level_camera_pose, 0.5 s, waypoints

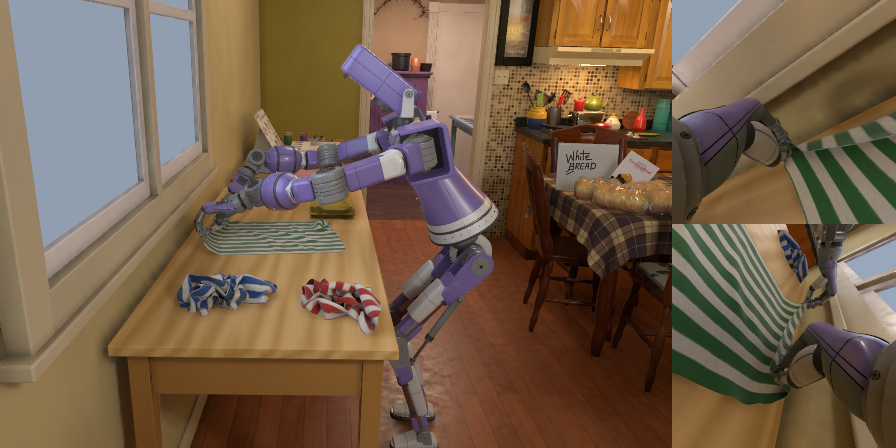R -386 586 1995, -50 86 -2, -3 -4 -100, 0, tips 15 39 125, 21 53 126, 3 48 126, -13 47 121. L -410 574 1703, -41 91 0, 91 41 10, 0, tips 15 -43 123, 21 -56 125, 4 -54 124, -12 -51 122. Base. Camera 1450, 1 30 95, 100 -2 0
R403646749450586498497496400000t500500500i500500500m500500500r500500500 L398643676459591500591541510000t500500500i500500500m500500500r500500500 B500500500

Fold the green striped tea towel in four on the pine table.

R405631752456590499492495400000t502522491i499485494m502494496 L409629677460591499591540511000t502489496i499510496m500503499r500499500
